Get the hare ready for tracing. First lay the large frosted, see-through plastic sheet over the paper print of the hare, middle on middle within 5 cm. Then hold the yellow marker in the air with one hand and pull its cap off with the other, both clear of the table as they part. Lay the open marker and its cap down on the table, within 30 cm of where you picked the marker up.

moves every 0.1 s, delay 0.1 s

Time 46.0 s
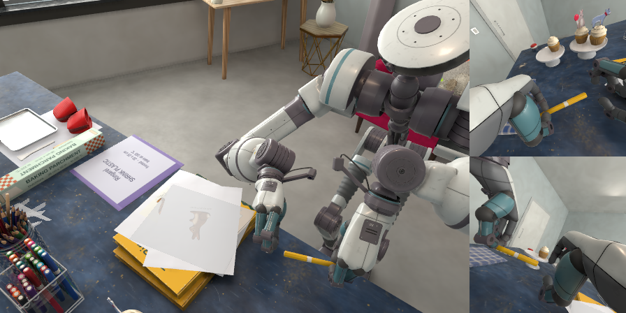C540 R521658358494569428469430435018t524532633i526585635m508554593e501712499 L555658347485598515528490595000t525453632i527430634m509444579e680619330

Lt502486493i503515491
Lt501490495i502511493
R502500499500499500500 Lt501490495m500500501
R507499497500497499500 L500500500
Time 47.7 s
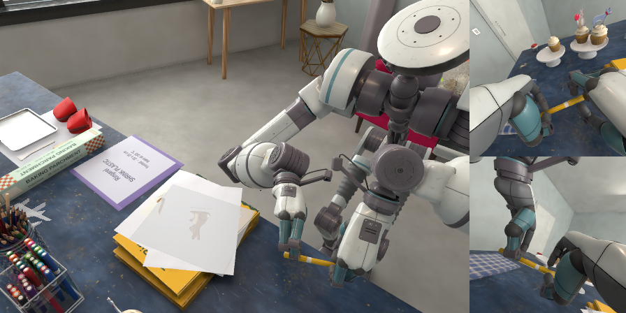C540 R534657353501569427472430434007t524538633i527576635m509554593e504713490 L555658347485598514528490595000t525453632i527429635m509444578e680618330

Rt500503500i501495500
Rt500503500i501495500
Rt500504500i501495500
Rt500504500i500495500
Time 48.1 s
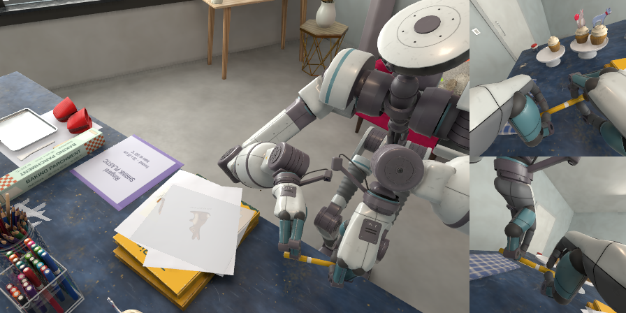C540 R534657353501569427472430434000t524541633i527570636m509554593e504713490 L555658347485598514528490595000t525453632i527429635m509444578e680618330

Rt501504498i501496498m500500499
Rt502515491i503486490m500500497
Rt504526484i505477483m500499496
Rt505530481i506474480m500500496
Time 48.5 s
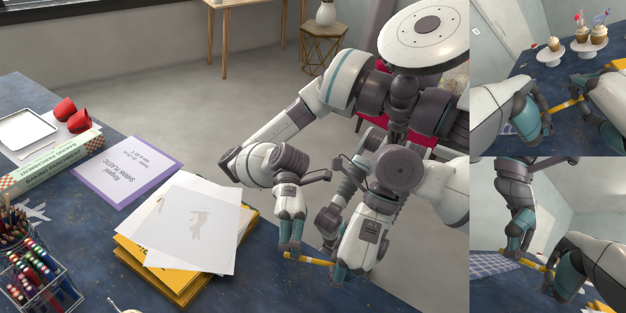C540 R534657353501569427472430434000t524542634i528567635m509554592e504713490 L555658347485598514528490595000t525453632i527429635m509444578e680618330

Rt505531481i506473480m500500496
Rm500500496
Rt505530480m500500496
Rm500500496
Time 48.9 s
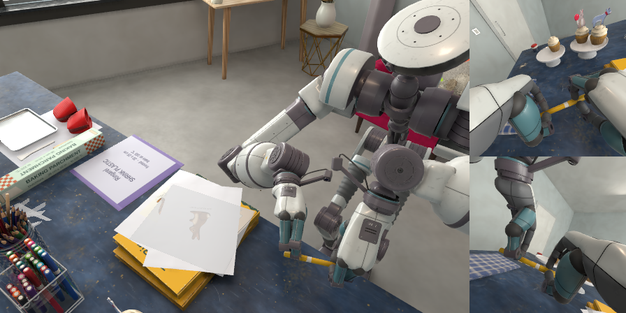C540 R534657353501569427472430434000t524544634i528567636m509554587e504713490 L555658347485598514528490595000t525453632i527429635m509444578e680618330

hold
R499500500i506472478m500500496 L501500500
R496500501
R493500502 L503500499
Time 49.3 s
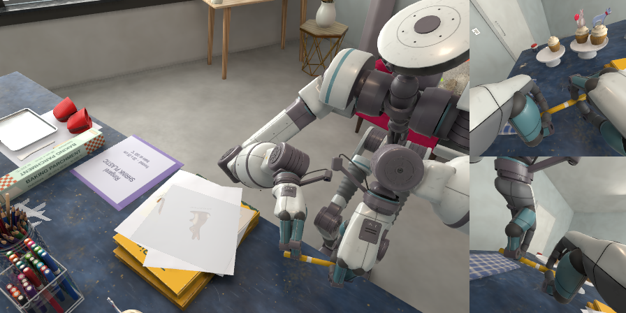C540 R534657353501569427472430434000t524544634i528567636m509554582e504713490 L555658347485598514528490595000t525453632i527429635m509444578e680618330

R490500503m500501498 L504500499t501488494i503514491
R486500504500501500500 L506500498t500484492i504517489m500500501
R483500505 L508500497t500481489i505519486
R483500505 L508500497i505520486
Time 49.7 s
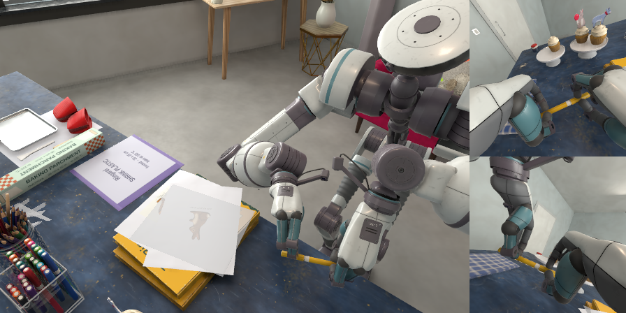C540 R532658354501569427472430434000t524544634i528567636m509555579e503712492 L556658347486598514528490595000t527454632i527430634m509444578e681618330

R485501504 L507500498t500485492i504517489m500499498
R487501504 L505500499t499489494i503513491
R490501503 L503500499t499491495i503512492
R494500502 L502500499m500500501
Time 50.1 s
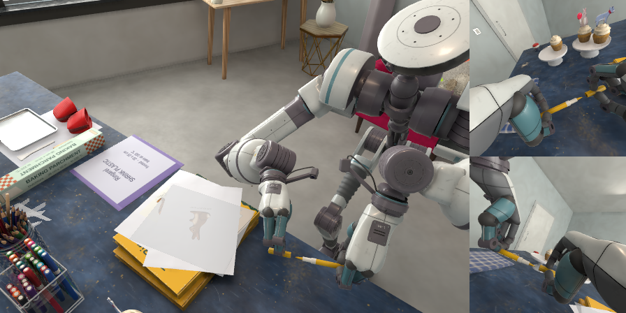C540 R525658356501569427472430434000t524544634i528567636m509555579e500711497 L559658346485598514528490595000t526454632i527430634m509444577e684619330

hold
hold
hold
R500503500503500499500t505528481i506473479m500501499 L500503500t500491496i500510493
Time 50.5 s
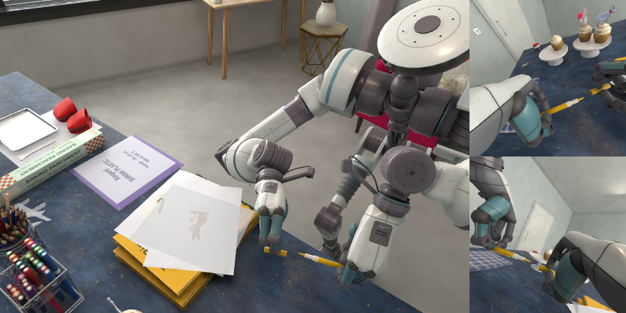C540 R524658356501569427472430434000t524544634i528567636m509555579e500710498 L559658346485598514528490595000t525454632i530430634m509444578e685619331

R500506500506500498500t504525484i505476482 L501507500t500494498i499508495
R501510499511501497500t503521487i504480485m500501498 L502513500499500501500t500496499i499507496
R502515499516501496500t503517490i504483489 L503517499498500501500t500497499i501506496
R502517499519502495500t502513492i502486491 L503520499498500501500t500498499i501505497
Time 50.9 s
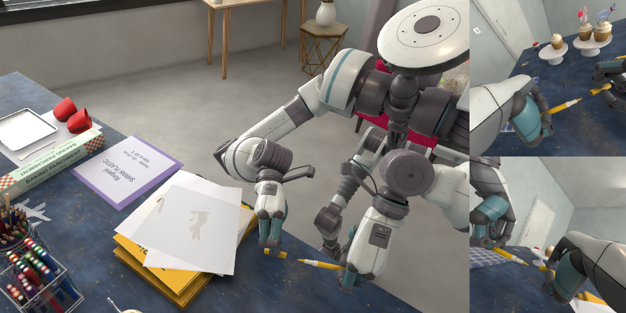C540 R524660356502574433470436429000t524544634i528567636m509556578e499708496 L560661346485598514528491596000t525454632i527429634m509444578e685621330

R501519499520502494500t502512493i503488492m500500501 L503521498498500501500i501504497
R501519499520502494500t501511494i501489493e492478478 L503522499498500501500t500498500
R501520498521501495500 L504522499498500501500t500499500i500503498
R501519499521501495500t503510495i498490494 L504522499498500501500
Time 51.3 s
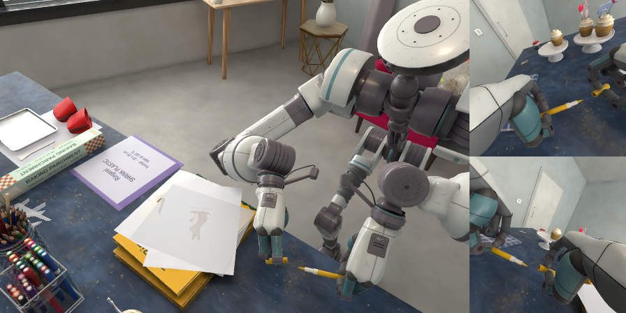C540 R525669357508589454464460416000t523544634i531567636m509556578e495701489 L561669345484598511528494596000t524455632i527430634m509444578e687625330

R502520499521502494500i502490494 L503522498498500501500e505507500
R502520498519502494500t503509495 L503522499498500501500t500497499
R501520498517501495500 L503521500498500501500
R500520499513501497500t502509496 L503521500m500501501
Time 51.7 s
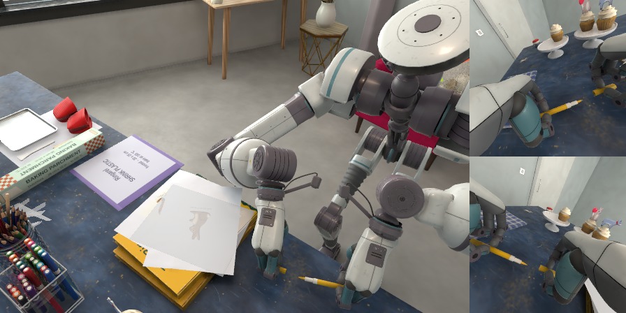C540 R526677357515597480461487409000t524543633i527568636m509556578e495694479 L562678344483598508528497596000t524456633i527430634m509444578e689628330

R500517499508501498500i502491495 L501518499
R500515500504500499500 L501516500499500500500
R500513501 L500511500
R500507501 L500506500
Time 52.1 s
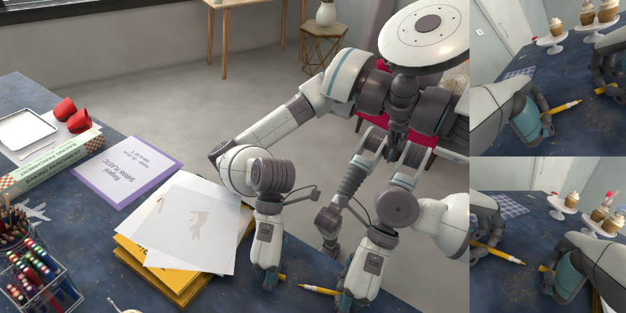C540 R527685357518598493460501408000t524543633i528568636m509556578e496694476 L563686344482598507528499596000t524455633i527429634m509445579e690632330

R500503500 L500503500
hold
hold
R500502500 Lt501496499i501505498
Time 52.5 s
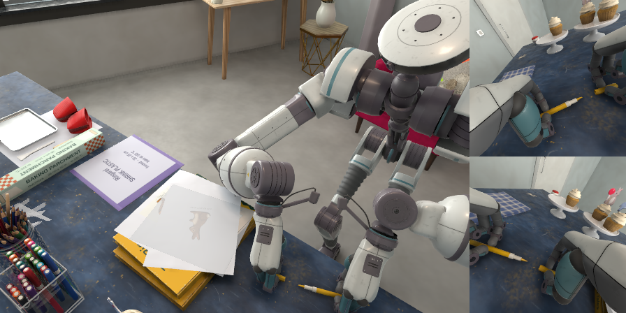C540 R527686357518598493460501408000t524543633i528568636m509556578e496695477 L563687344482598506529499596000t524455633i527429634m509445579e690633330

hold
Lt501495498i501506497
Rt501504498i501495497 Lt500498499i500503498
Rt500500501i500499500 Lt500501500i500500499
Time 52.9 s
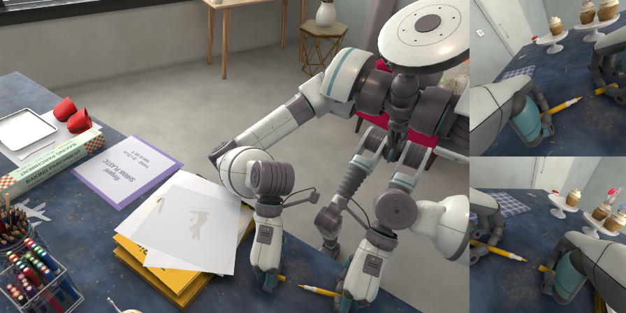C540 R527686357518598493460501408000t524543633i528568636m509556578e496695477 L563687344482598506529499596000t525455633i527429634m509445579e690633330

Rt500499500i500501500 Li500499500
Rt500499500 Lt500501500i500499500
Rt500499500i500502500 Lt500501500i500498500
Rt500498500 Lt500502500
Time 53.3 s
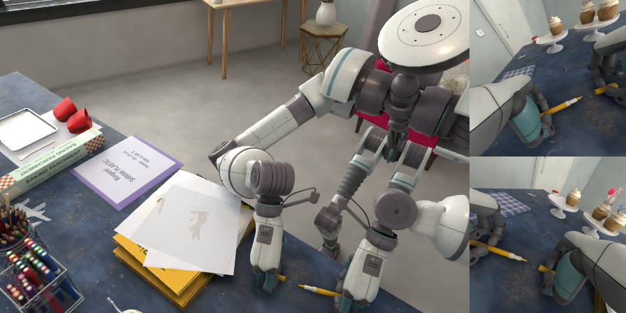C540 R527686357518598493460501408000t524542633i528568636m509556578e496695477 L563687344482598506529499596000t525456632i527429634m509445579e690633330

Rt500494500i499506500m500500501 Lt500506500i499494500m500500501
Rt500490500i498512500m500499506 Lt500510501i499493501m500501506
Rt501490500i498513499m500498509 Lt500510501i499494501m500500507
Rt500495500m500498509 Lt499508501i499496501m500500507
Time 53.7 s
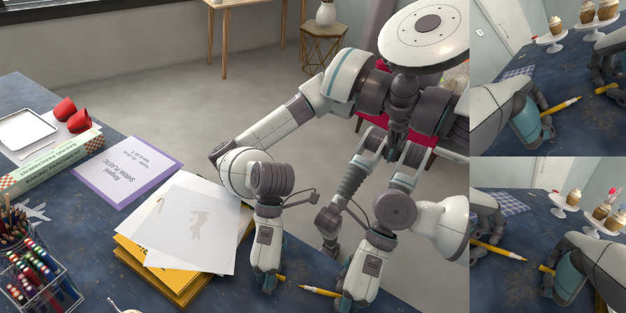C540 R527687357518598493460501408008t524537633i527574636m509556580e496695477 L563687344482598506529499596006t525461632i527423634m509445581e690633330

Rt500501500m500499508 Lm500500507
Rt500503500i500499500m500500506 Li500500501m500501507
Rt500504500 Lt500496499i500503499m500501503
Ri500498500 Lt501495499i501504499m500500496
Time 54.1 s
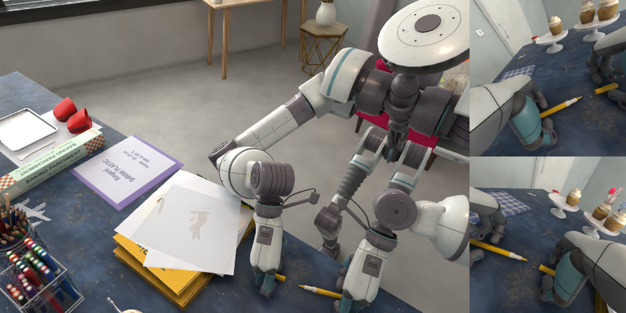C540 R527687357518598493460501408015t524533633i526583635m509554591e496695477 L563687344482598506529499596015t524468633i526420635m509446590e690633330

Lt501494499m500500496
Lt500499501i499497501m500500503
Lt500501501i499496501m500500505
hold
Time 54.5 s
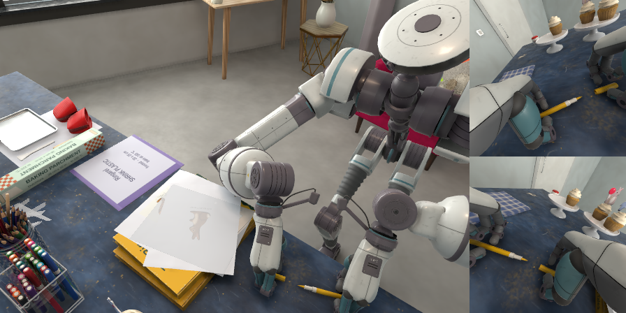C540 R527687357518598493460501408012t524536633i526581635m509554593e496695477 L563687344482598506529499596008t524463632i527423634m509446589e690633330

R500498500 L500498500
R500494500 L500495500t500501501
R499484500 L501485499
R496473501 L504473498
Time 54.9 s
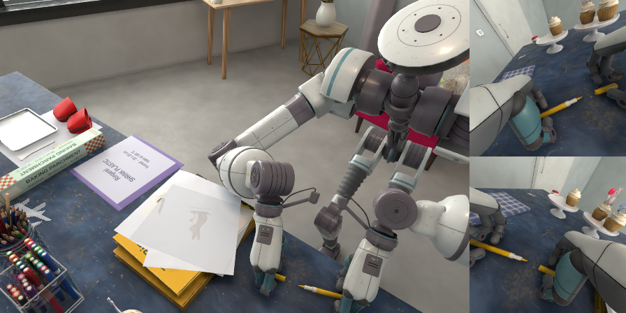C540 R527686357518598493460501408012t524536633i526581635m509554593e496695477 L563686344482598506529499596011t524464633i526419635m509446593e690633330

R492461503 L509461497
R487453505 L513453496e516477503
R486452505 L514452495e516476504
R487459505 L513459495
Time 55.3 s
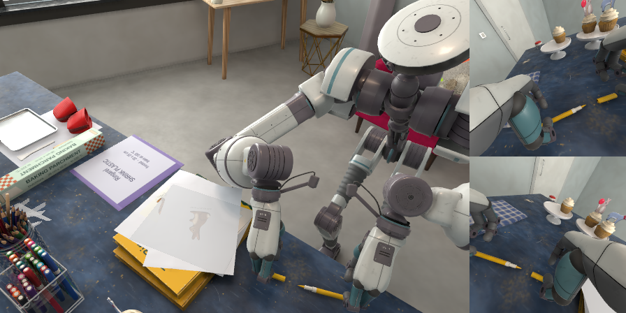C540 R524672358518598493460501408012t524536633i526581635m509554593e493687473 L566673343482598506529499596011t524465634i526419635m509446593e694627330

R491470503 L509472496
R495485501 L504486498
R498496500 L501495499
hold
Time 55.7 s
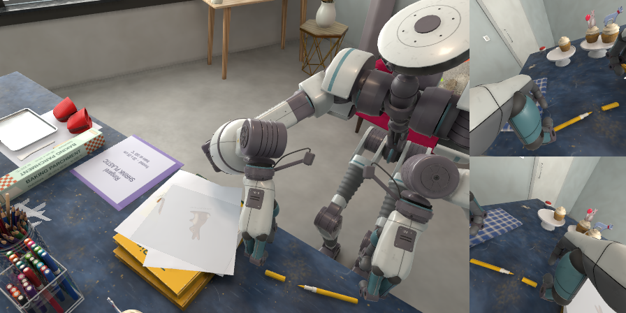C540 R520659360518598493460501408012t524536633i526581635m509554593e491680470 L570660342482598506529499596011t524465634i526419635m509446593e698621332

hold
hold
hold
hold
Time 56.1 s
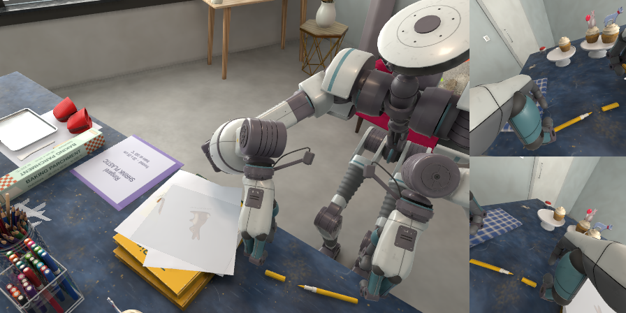C540 R520659360518598493460501408012t524536633i526581635m509554593e491680470 L570660342482598506529499596011t524465634i526419635m509446593e698621332

hold
hold
hold
hold
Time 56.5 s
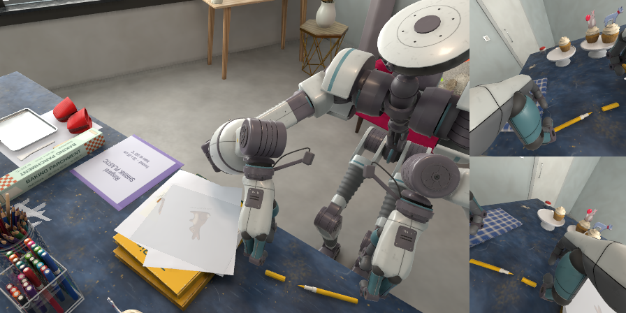C540 R520659360518598493460501408012t524536633i526581635m509554593e491680470 L570660342482598506529499596011t524465634i526419635m509446593e697621332

hold
hold
hold
hold
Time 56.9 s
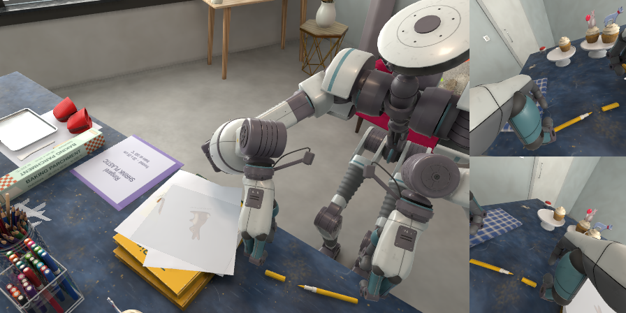C540 R520659360518598493460501408012t524536633i526581635m509554593e491680470 L570660342482598506529499596011t524465634i526419635m509446593e697621332

done
